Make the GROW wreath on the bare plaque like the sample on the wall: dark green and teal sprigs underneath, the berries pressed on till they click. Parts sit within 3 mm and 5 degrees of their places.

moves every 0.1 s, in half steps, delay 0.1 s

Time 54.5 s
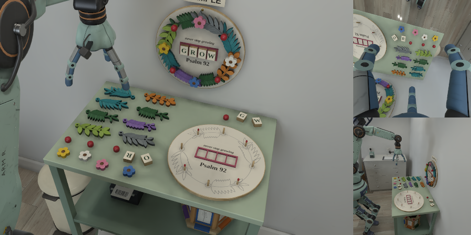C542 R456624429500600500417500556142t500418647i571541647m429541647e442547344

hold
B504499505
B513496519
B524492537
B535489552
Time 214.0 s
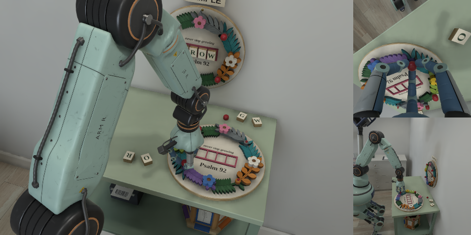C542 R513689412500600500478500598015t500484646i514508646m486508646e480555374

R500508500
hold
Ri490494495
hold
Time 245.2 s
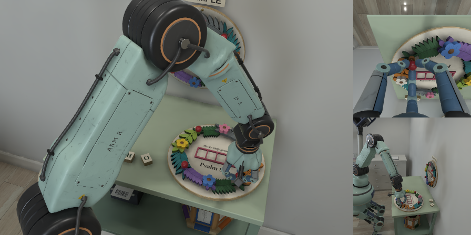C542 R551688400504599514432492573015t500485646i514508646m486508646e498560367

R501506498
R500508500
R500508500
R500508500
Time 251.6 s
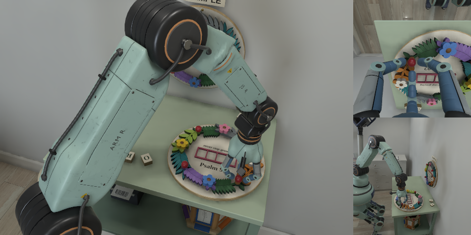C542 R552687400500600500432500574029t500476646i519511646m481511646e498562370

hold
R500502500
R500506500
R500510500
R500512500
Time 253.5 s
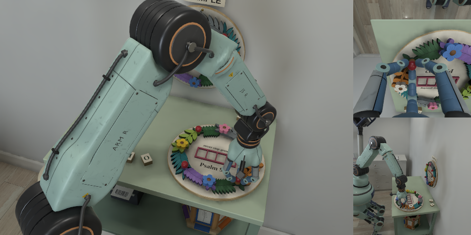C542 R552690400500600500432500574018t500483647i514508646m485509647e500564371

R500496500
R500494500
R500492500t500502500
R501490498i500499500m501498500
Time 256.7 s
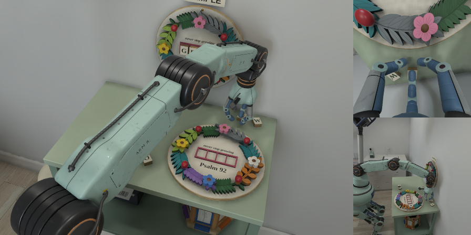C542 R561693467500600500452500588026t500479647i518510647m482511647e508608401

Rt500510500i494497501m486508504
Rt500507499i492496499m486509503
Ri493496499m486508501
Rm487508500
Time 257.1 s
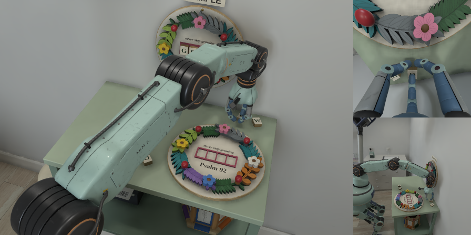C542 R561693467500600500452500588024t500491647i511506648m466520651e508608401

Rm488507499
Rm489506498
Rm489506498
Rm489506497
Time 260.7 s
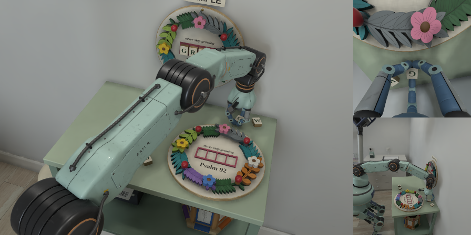C542 R561698467500600500455500589025t500492647i507504647m461522647e509611402

Rm506496499
Rt500501499i498500499
Rt500501498
Rt500502497i498501498
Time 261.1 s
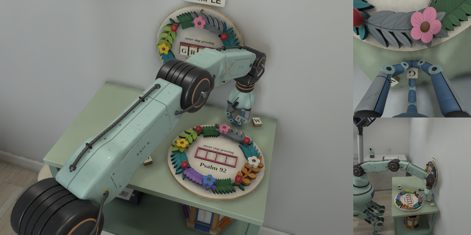C542 R561697467500600500455500589024t500491647i508504647m463521647e509611402

Rt500503498i498502499
Ri497502499
hold
hold
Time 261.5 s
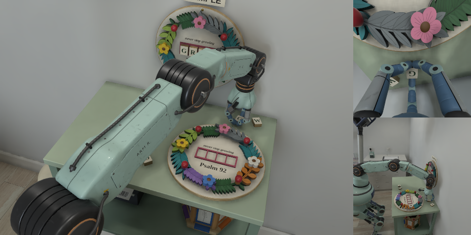C542 R561698467500600500455500589023t500492646i508505646m463521647e509611402

R498484499
R494466494500498500500
R480450475501496498500
R462444453501492494500
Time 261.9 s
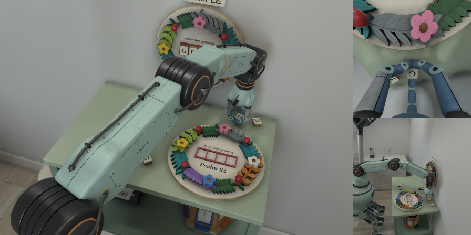C542 R560694467500600500454500589023t500492646i507505647m463521647e508608401

R444452432502488492500
R432470421501486489500
R429486414501486489500
R425496412500484491500
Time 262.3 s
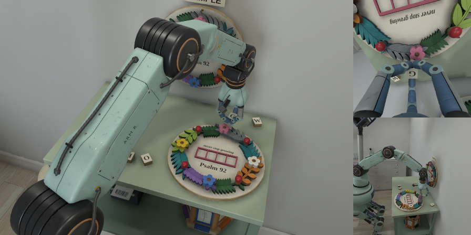C542 R550684453507600503447501585023t500492646i507505647m463521647e498580392

R425504412499484490500
R427512413499486490500
R433520419499486490500
R441528430498488492500
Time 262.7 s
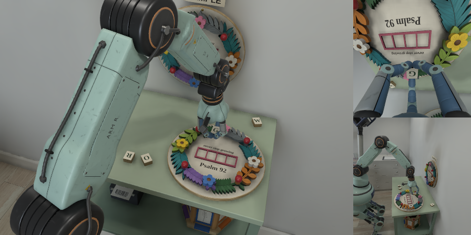C542 R534684434515599506438505578023t500492646i507505647m463521647e486562381

R463532459497492496500
R485534482
R498522495
R501508498
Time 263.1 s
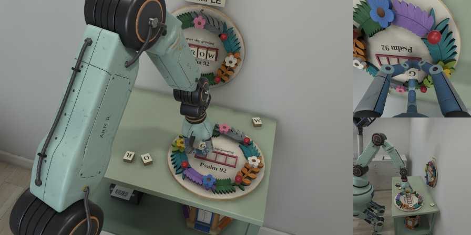C542 R526691424519598506433508574023t500492646i507505647m463521647e482559379

hold
hold
R497504501502496501500
R497508501503494502500
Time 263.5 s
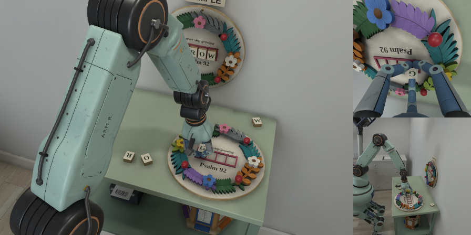C542 R526692424519598506433508574023t500492646i507505647m463521647e483560379

R498508499503496502500
R500508500
R498506499
R497502498
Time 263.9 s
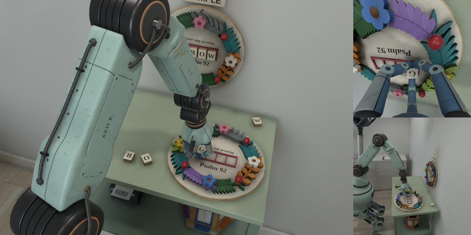C542 R525693424517598508431506572023t500492646i507505647m463521647e484560380

R497500498499500502500
R499500497498500503500
R503502499496500511500
R504502500494500519500
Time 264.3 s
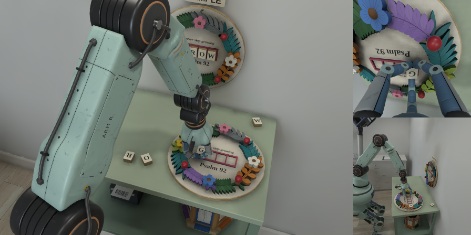C542 R525694424516598508431506572023t500493646i507505647m462521647e484560380

R506504501492500523500
R506504501493500521500
R503504502497500514500
Rt500499501
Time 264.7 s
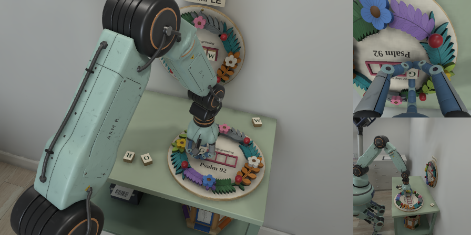C542 R526694424501600503431499572023t500493645i507505646m462521647e489564381

hold
Rt500501501i499500500
Ri500498500m493504500
Ri500497500
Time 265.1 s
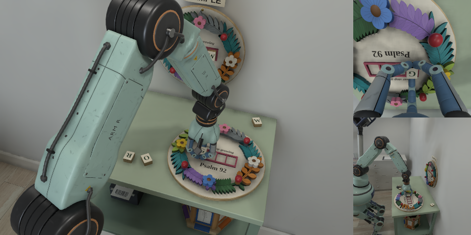C542 R526694424498600502431497572023t500492646i507505646m462521647e489564381

Rt500500501i500496500m493504500
Rt500499501i500498500m493504500
Rt500498501i500499500m497502500
Rt500497500m499501500
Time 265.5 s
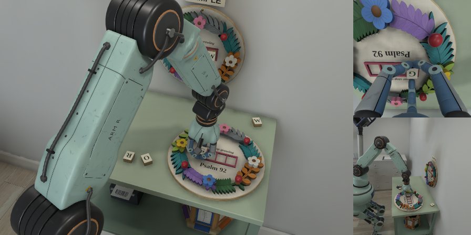C542 R526694424499600502431497572029t500493647i507504647m455525647e489564381

Rt500497499
R500504500i499500499m501499500
Ri499500499
Rt500501500
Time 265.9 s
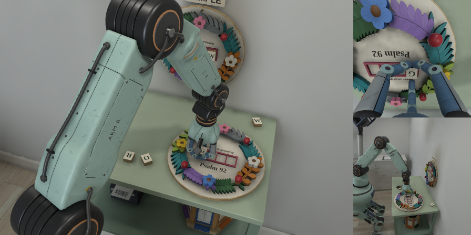C542 R526694424498600502431497572031t500490646i507504647m454526647e489564381

Rt500503500
Rt500505500
Rt500505499
Rt500505500i500499500
R498502499t500503500i500499500
R497498494t500501500
R496488495t500499499
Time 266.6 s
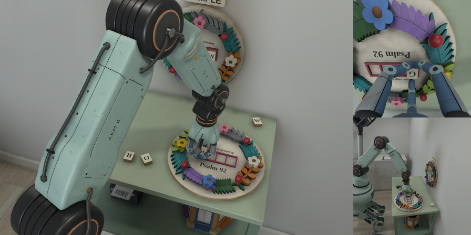C542 R526694423499600502431497572029t500495647i507506647m454526647e489564381

R497476498t500498500m500501500
R489468499m499501500
R473468499498500499500t500499500
R437472497
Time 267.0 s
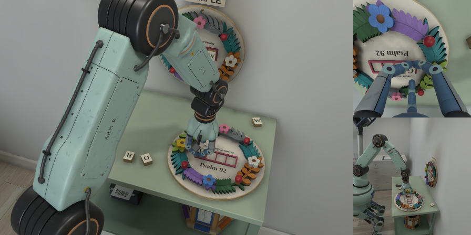C542 R524689423499600502431497572030t500492647i508505647m454526647e487561379

R404480495
R386490491m500501500
R381498491498498499500
R376506492
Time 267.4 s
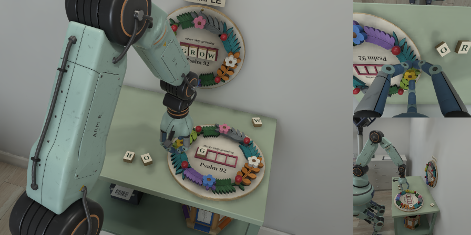C542 R502685421500600502430499572031t500492647i508505647m453527647e476555375

R380512493
R387518494499500502500
R394524493
R427526496499498502500
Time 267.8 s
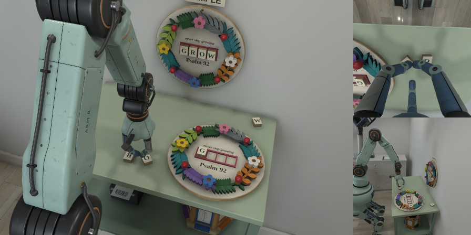C542 R477688419501600501430500571031t500492647i508505647m454527647e466552374

R458526497
R482518499
hold
hold
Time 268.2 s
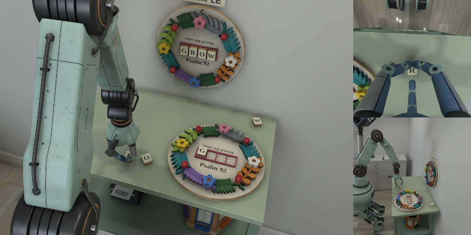C542 R468693418500600500429500571031t500492647i508505647m454527647e463553377

R500500500
R500502500
R498510499500502500500
R499518497
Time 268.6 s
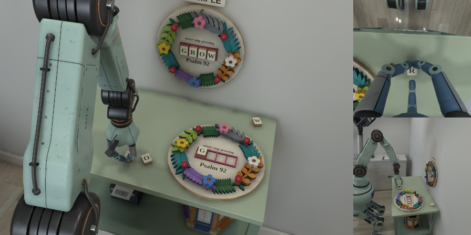C542 R468693418500600500430500571031t500492647i508505647m454527647e463553377

R500522500
R501520503
R501510503
hold
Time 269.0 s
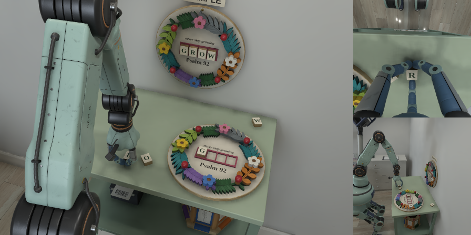C542 R468697419500600500430500571031t500492647i508505647m454527647e464556381

hold
Rm507496500
hold
Rm507496500
Rm506496500
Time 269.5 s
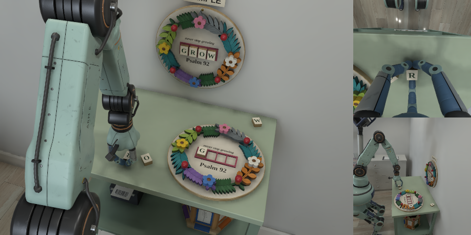C542 R468697419500600500430500571028t500492647i508505647m458525647e464556381

Rm506496500
Rm506496500
Rm506496500
Ri498499500m507496499
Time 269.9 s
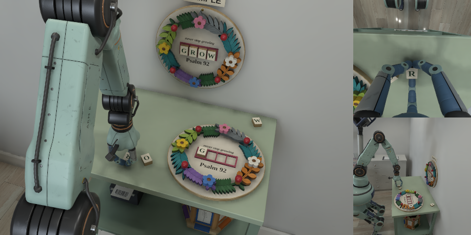C542 R468697419500600500430500571024t500491647i508504647m463522647e464556381

Rt500502499
Rt500503499i496500499
hold
Ri495501498
R500498500500502500500
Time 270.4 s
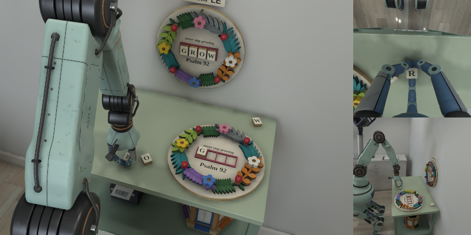C542 R468697419500600500430500571023t500491647i508504647m464521647e464556381

R504484500500506500500
R509468500500512500500
R523462504501530498500
R537464507501552498500
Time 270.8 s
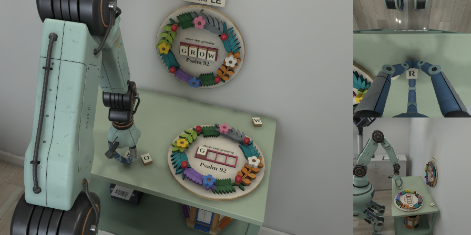C542 R469694419500600500433500575023t500492647i507504647m463521647e464554378

R548472509502564497500
R550478510502566497500
R550482510504568497500
R552486509505570496500
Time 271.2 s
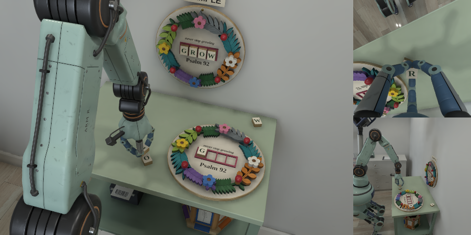C542 R479687420502600501472500596023t500492647i507504647m463521647e466551374

R551490508505568496500
R551492508504568497500
R551494510505568498500
R551494510506568497500
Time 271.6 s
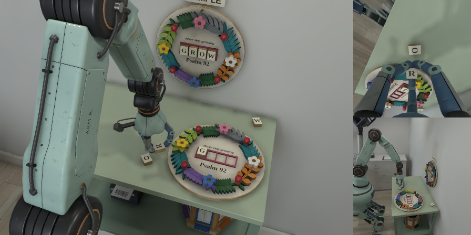C542 R490685422505600502524497597023t500492647i507504647m463521647e468552373

R550494510506566497500
R549496507506568497500
R551498508508570498500
R550498510508568498500
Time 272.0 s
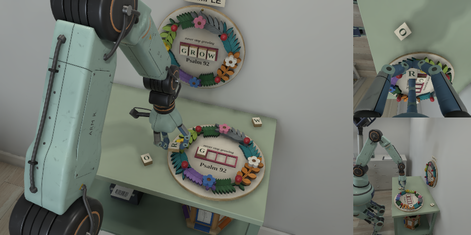C542 R501684425508600503570492571023t500492647i507504647m463521647e472553374

R552498509510568499500
R551500508510568499500
R551500508510568499500
R551500510511568497500
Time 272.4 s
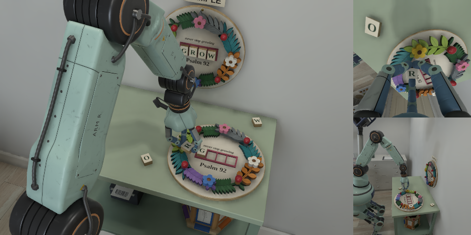C542 R513683427511599505596488526023t500492647i507504647m463521647e476555375

R550502510511568497500
R548504509512566500500
R551506508512566500500
R551508508512566500500
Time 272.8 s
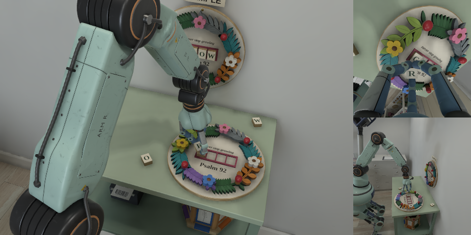C542 R524684429514599506596488474023t500492647i507504647m463521647e480558377

R548510509512564500500
R543516508512560500500
R529526505510538499500
R513532501505518498500
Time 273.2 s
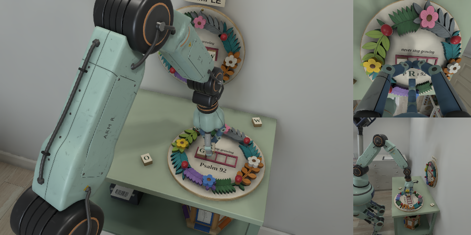C542 R534686431517598506573492432023t500492647i507504647m463521647e486562380

R502520501
hold
R500500500
hold
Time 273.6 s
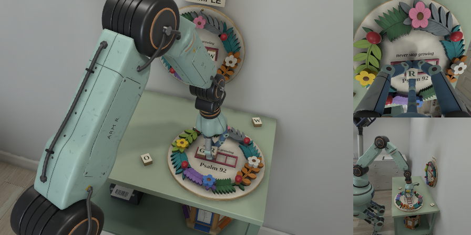C542 R536691431518598507567493426023t500492647i507504647m463521647e488564382

hold
R497504501498500499500
R496508503
R496508503497500501500
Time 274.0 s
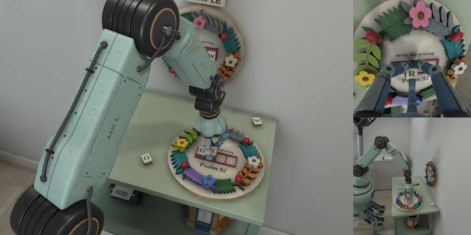C542 R536691431519598507567492426023t500492647i507504647m463521647e488564382

R499508502
R498506499
hold
R497500496499500502500
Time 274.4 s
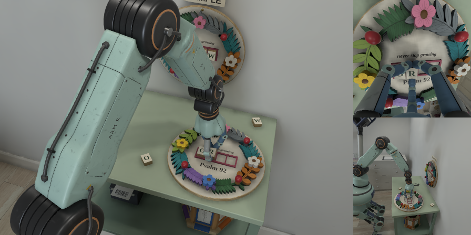C542 R535693431518598506567492426023t500492647i507504647m463521647e488565384

R499500497500500504500
R503504499496500511500
R504508500494500519500
R505510503492500523500
